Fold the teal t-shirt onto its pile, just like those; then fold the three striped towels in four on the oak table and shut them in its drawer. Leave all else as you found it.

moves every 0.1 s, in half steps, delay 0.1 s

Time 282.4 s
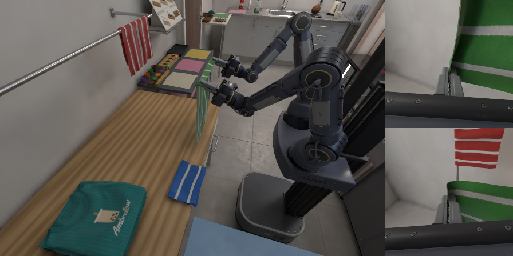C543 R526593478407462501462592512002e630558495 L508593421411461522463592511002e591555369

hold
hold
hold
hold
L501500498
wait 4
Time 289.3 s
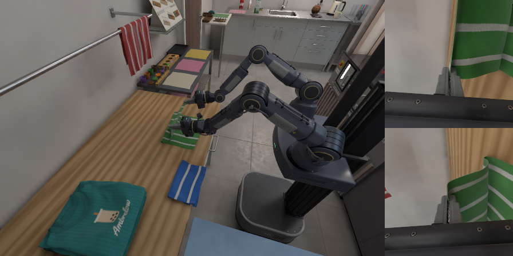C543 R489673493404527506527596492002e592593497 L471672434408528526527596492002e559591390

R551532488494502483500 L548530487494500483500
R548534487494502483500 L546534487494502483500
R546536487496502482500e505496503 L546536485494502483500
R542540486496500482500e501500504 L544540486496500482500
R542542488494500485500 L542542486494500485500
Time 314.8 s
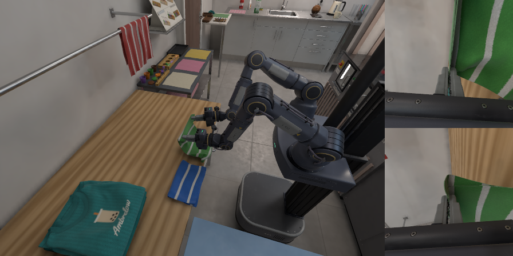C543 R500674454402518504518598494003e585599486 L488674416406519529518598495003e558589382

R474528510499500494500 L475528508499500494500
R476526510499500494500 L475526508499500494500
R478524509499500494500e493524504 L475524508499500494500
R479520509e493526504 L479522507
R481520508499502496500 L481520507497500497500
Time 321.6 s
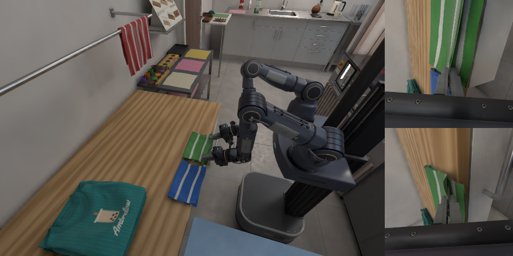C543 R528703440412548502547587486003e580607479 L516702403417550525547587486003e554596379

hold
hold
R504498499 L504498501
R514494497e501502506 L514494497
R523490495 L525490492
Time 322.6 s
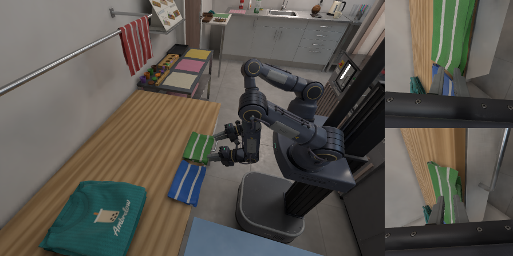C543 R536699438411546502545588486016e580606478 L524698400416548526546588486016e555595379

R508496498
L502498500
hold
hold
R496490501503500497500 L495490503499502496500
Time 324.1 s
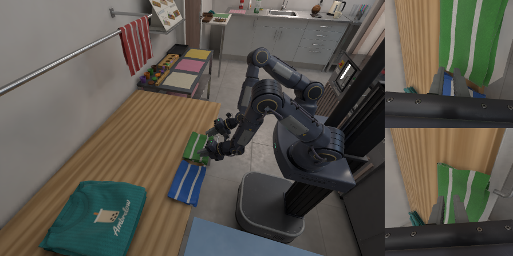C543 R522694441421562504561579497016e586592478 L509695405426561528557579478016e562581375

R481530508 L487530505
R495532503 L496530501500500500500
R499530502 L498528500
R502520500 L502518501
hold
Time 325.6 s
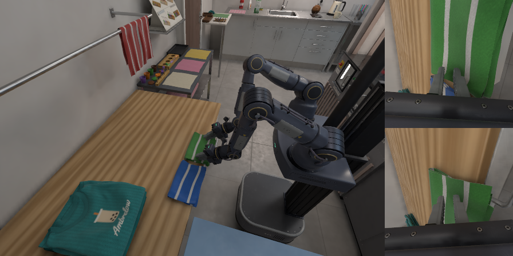C543 R521702441421561504561579497016e582600478 L508702405426561528558579478016e557589376

R504468499 L506466501
R504468499 L504468499
R504480499 L504480499
R502492501
hold
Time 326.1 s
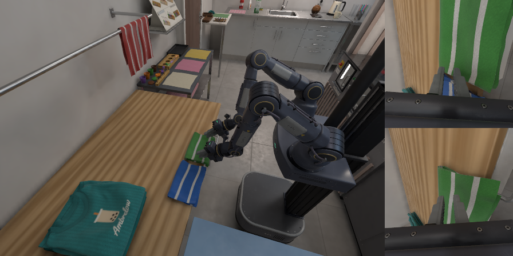C543 R521696441421561504561579497016e585595478 L509696404426562528558579478016e560583376

hold
R502498500
R502496500500500502540 L502496501500500502540
R501482504502502508540 L500482502504500507540
R502468508501504514540e504496507 L499466504505498513540
R500456510503506520540e504494507 L499454504507498519540
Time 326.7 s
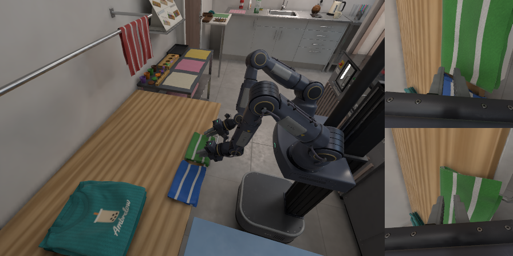C543 R521694442419559505559581497024e585594478 L509694405424559529555581480020e560583375

R499454513503508522529e503496503 L499452506507498521533
R497452515504508524500 L497452507509498522500
R498454517504508524500 L496454507509498522500
R496454519504506524500 L492452510510498524500
R493454522504504526500 L491452512510498524500
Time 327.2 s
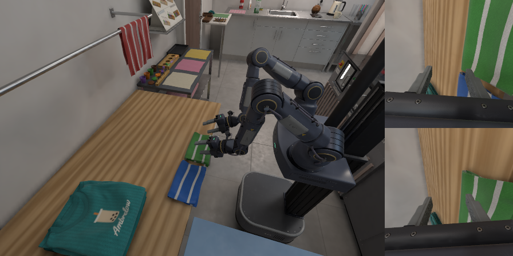C543 R520683445410542512542591495060e586593479 L508683406414542531539591486060e562581375

R490452527506504527500 L490454517510498526500
R489452531507504529500e498506511 L486454520510498526500
R485452534507504529500e499508515 L483454523508498527500
R484454539505504530500 L479452523509498529500
R483454541505504530500 L477452526511498528500
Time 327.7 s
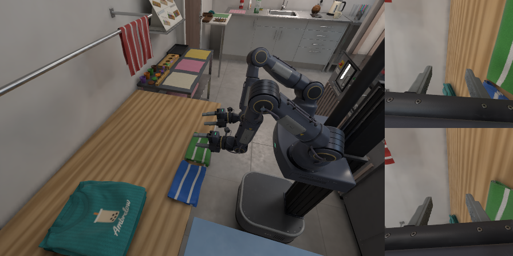C543 R517671453403518516518598498060e586593480 L503671411407518531517598494060e561583377

R481454543507506529500 L477454526511498528500
R479452544507506529500 L476452528511498528500e494520526
R479452544507504529500 L476452528511498528500
R481452543505504530500 L478450528511498528500
R483450541505504532500 L478450528511498530500
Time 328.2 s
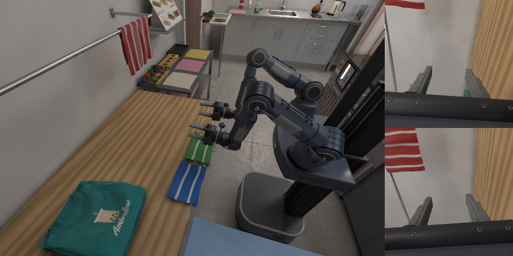C543 R511659464402492520493600502060e586594483 L496659418405492530492600503060e559587382

R484448539507504531500 L479450525511498530500
R484448539509504529500 L480450527509498529500
R484448539509504529500e499514513 L482448527509500529500
R484448537509504529500 L482448527509500529500
R486450536509504529500 L481450525511500528500
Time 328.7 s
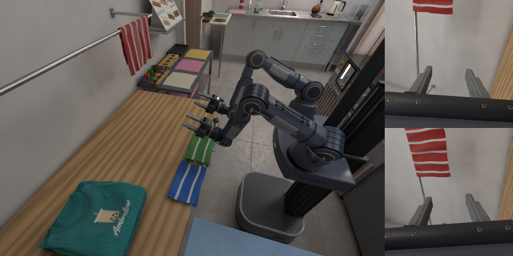C543 R506648472408469522470595508060e586597485 L491648424409468527470595509060e558592387

R485450534508504527500 L481450525510502526500
R485452534508504527500 L481452525508502527500
R485452532508504527500 L483452523508500525500
R487456532508504525500 L483456523507500523500
R489456531507502523500 L485456522507500523500e499522523
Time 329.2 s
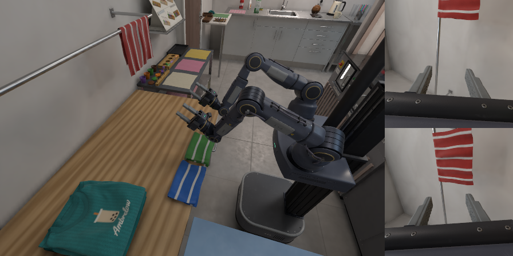C543 R501634482420444522446583516060e585600487 L485634431421444524446583517060e556597391

R488458529505502523500 L485458522507500523500
R488458527505502523500 L485458522509500522500
R488462526507504521500 L486462520507500521500
R491464523507504519500 L488466517507500519500
R495478515 L494476510
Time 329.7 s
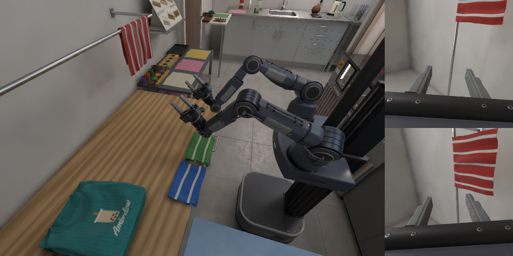C543 R497624490434428521431569522060e583604487 L480624436434428520431569521060e556603395

R501490504501500504500
hold
hold
R502498500
B506497500
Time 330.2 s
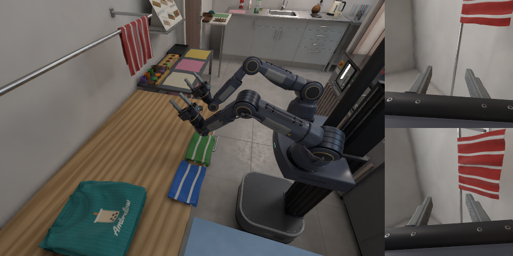C543 R496623491436426520429567522060e583605488 L479623437436426520429567522060e556604396

B515492500
B527485500
B537480500
L501498504 B547476500
B553473500
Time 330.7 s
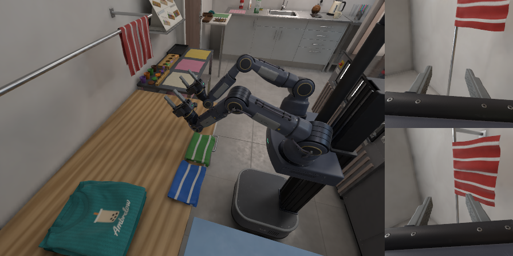C543 R487623501436426520429567522060e575606495 L470623447436426520429567522060e548604404

B558469500
B559468501
B561468501
B559470500
B553473500
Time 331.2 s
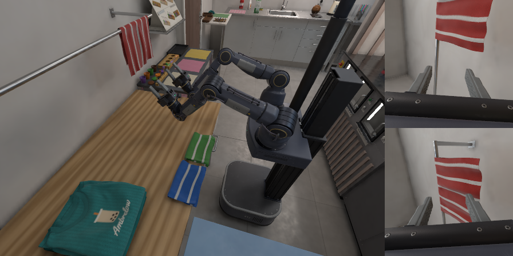C543 R462623524436426520429567522060e552605518 L445623471436426520429567522060e525604427

B546475500
B538480500
B526486500
B515492500
hold
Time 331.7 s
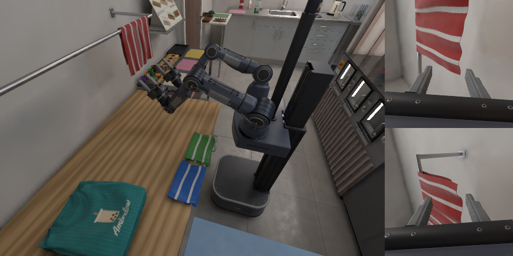C543 R447623540436426520429567522060e534605536 L430623486436426520429567522060e507604444

hold
hold
hold
hold
hold
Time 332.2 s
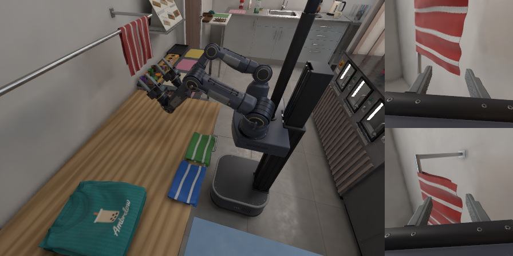C543 R447623540436426520429567522060e533605537 L429623486436426520429567522060e506604445

hold
R492490500 L492492500
R478480501 L478484503
R466472504 L466478506
R460468503 L461474507
R458466504500498500500 L458472506
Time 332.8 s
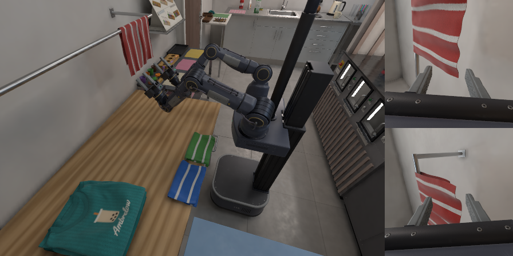C543 R442620540436426520429567522060e533605536 L425620487436426520429567522060e506605445

R458466504 L458472506
R464470504 L464476504
R472476502 L472482504
R486484501 L486488501
hold
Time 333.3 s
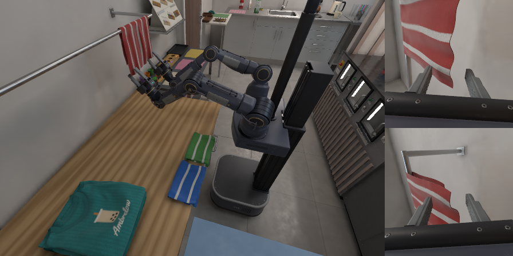C543 R432612541436425519429567522060e532607534 L415614488436426520429567522060e505608445

hold
hold
hold
R502498500500500500460 L502498500500500502460
R502498500500500500460 L502498500500500502460
R502498500500500500460 L502498500500498500460
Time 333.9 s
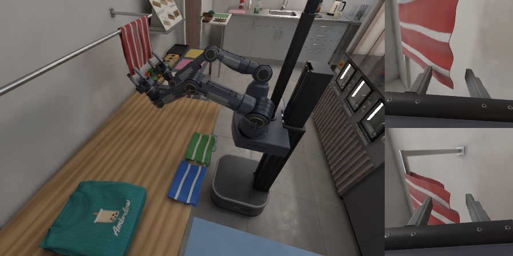C543 R431611541436426520429567522060e532607534 L414614488436426520429567522060e505608445

L504498499500500500460
L504496499500500500463
R504498499500500500460
R504498499500500500465
hold
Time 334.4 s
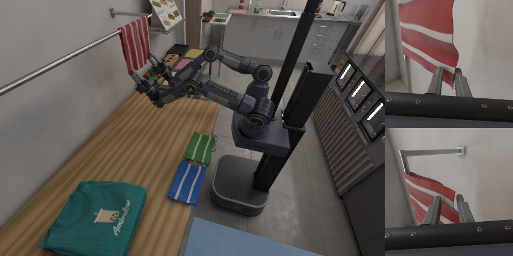C543 R431612541436426520429567521021e532607534 L414614488436426519429567522020e505608445

hold
hold
hold
hold
hold
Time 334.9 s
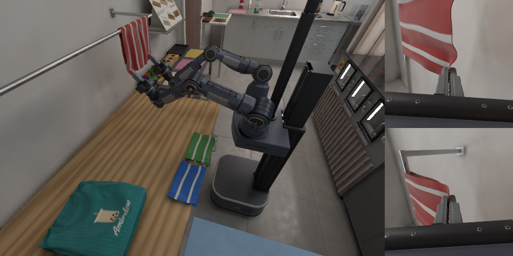C543 R431612541436426520429567521002e532607534 L414614488436426519429567522002e505608445

hold
hold
R511494495 L511494495
R523490493500500498500 L522488491500500498500
R533484490499500496500 L532482488499500496500
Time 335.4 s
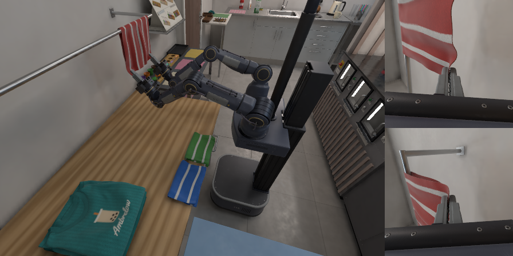C543 R432611541436426520429567521002e532607534 L415614488436426519429567522002e505608445

R537482489499500494500 L536478486499500494500
R540480488499500494500 L540476485497500495500
R544478488498500492500 L541472482497500495500
R548474487496500493500 L545470481498500492500
R550470484496500493500 L547466481498500492500
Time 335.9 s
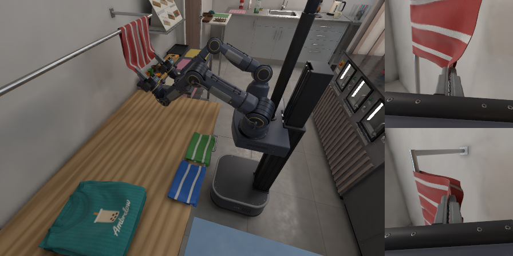C543 R440608539432429520432571521002e537594535 L423609485433429521432570520002e509594441

R550468484496500493500 L551464480498500492500e533438482
R550466484498500490500 L549462480496500491500
R552464484497500488500 L550460478495500489500
R551462482495500489500 L550460478495500489500
R549462482495500489500 L548460478497500488500
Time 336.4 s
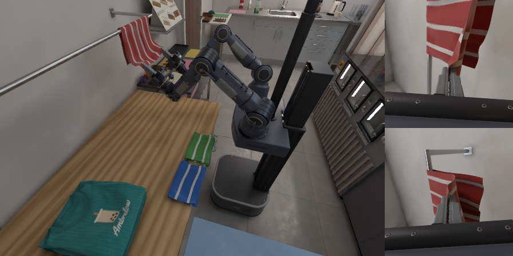C543 R452601536427436522438577519002e548578537 L435601481427435522438576519002e518577434

R547460483495500489500e557448507 L547458481497500486500
R548458485497500488500 L549456480497500486500
R546458485497500488500 L547458481495500489500
R545458483495500489500 L545460481495500489500
R543458484495500489500 L543460482495500489500
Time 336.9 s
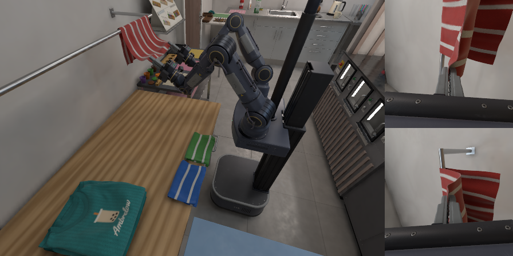C543 R466590532420445524448584516002e563565538 L448590476420445524448584516002e531562424

R540460487495500489500 L541460484495500489500
R536462487498500490500 L536462486498500490500
R532464486498500490500 L534464486498500490500
R526470490496500493500 L528470487498500492500
R522472491496500493500 L524472488499500494500
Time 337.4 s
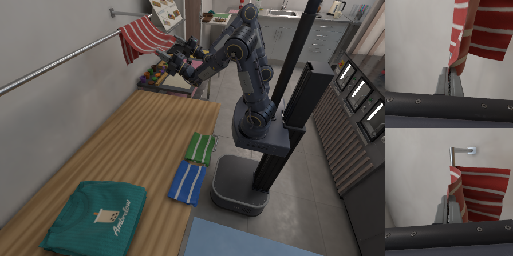C543 R475580529415454526456589514002e579556538 L458580472415454526456589514002e544553413

R519478494 L519476492497500495500
R513486495499500496500 L513484495
hold
hold
hold
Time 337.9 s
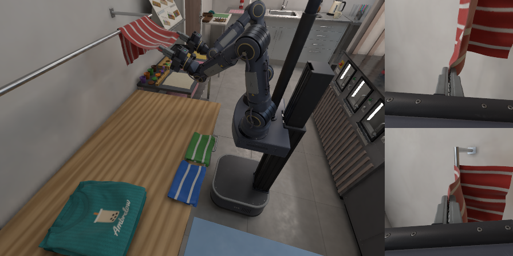C543 R479576527413458526460591512002e586553538 L462576470413458527459591512002e551551408

hold
B496499500
B487496500
B474492500
B461488500
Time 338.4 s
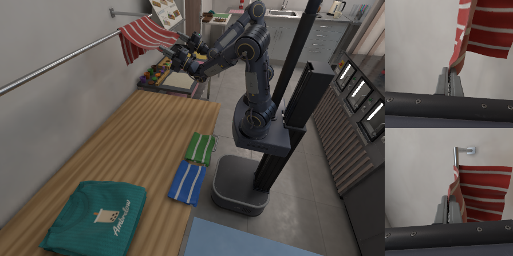C543 R480576527413458526460591512002e588553537 L462576470413458527459591512002e553551408

B451485501
R504498501 B443483501
B437482501
B436481500
B435481500
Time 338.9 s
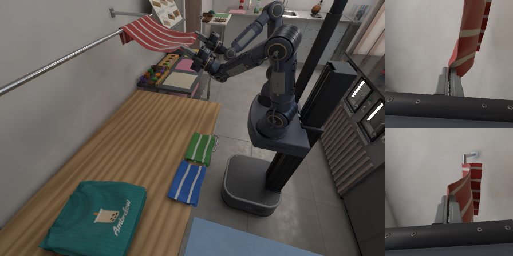C543 R507576527413458526459591512002e615553537 L490575470414457526459590512002e580551407

B438481500
B446484500
B454486501
B465490501
B477493500
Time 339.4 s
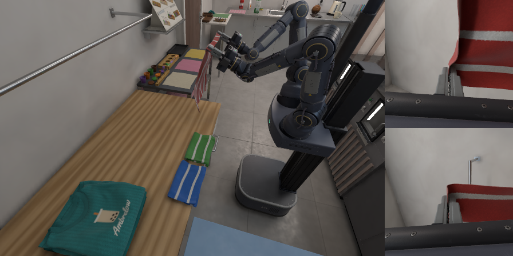C543 R538576527413458526460591512002e645553537 L521576470413457526459590512002e610551408

B490497500
hold
hold
hold
hold
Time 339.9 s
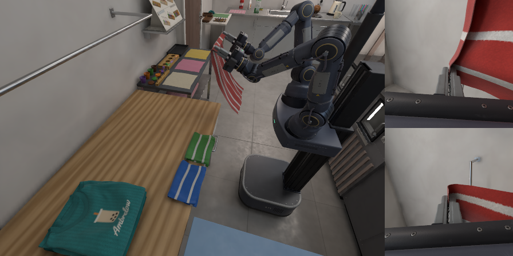C543 R543576527413458526460591512002e651553537 L526576470413458526459591512002e616551408

hold
hold
hold
hold
hold
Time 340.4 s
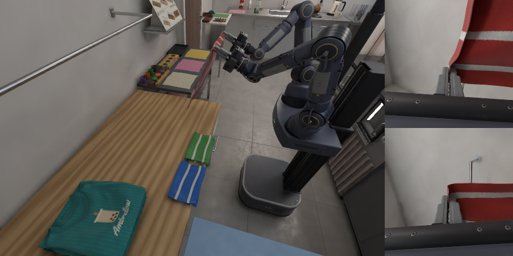C543 R544576527413458526460591512002e651553537 L527576470413458526459591512002e616551408

hold
hold
hold
hold
hold
